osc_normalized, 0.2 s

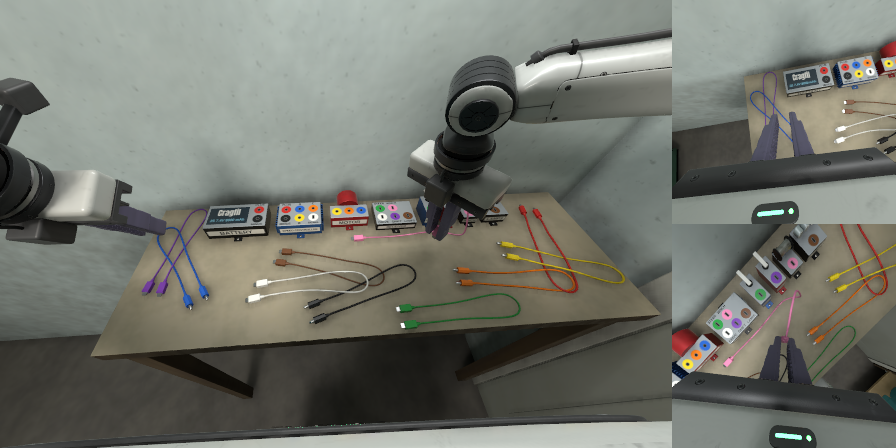R 434 -209 974, 9 -17 -98, -79 -61 3, 12. L 411 291 1034, 47 0 -88, 0 -100 -1, 21. Base. Head -2 50. Camera 147 -3 1339, 65 -3 -76, -4 -100 0

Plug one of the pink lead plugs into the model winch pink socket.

[-0.012, -0.117, -0.018, -0.110, -0.091, 0.303, 1.00, 0.000, 0.000, 0.000, 0.000, 0.000, 0.000, 0.68, 0.000, 0.000, 0.000, 0.000, 0.000]
